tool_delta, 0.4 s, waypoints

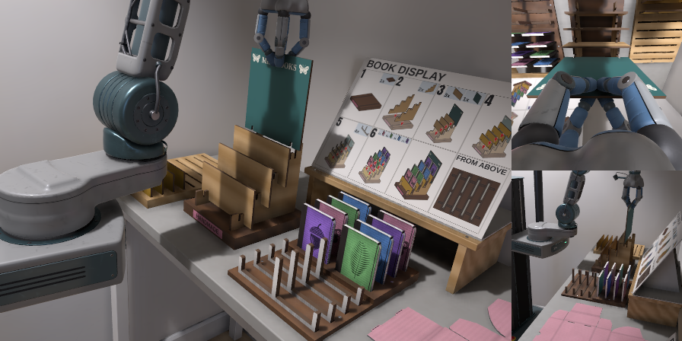R 63 116 985, 0 100 0, 11 0 99, 6, tips 0 -12 155, 12 0 156, 0 12 156, -12 0 157. Base. Camera 492, 3 36 93, 100 -8 0

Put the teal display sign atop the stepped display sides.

R498502504500500500494t500521486i466500475m500468476r535500473 B500500500
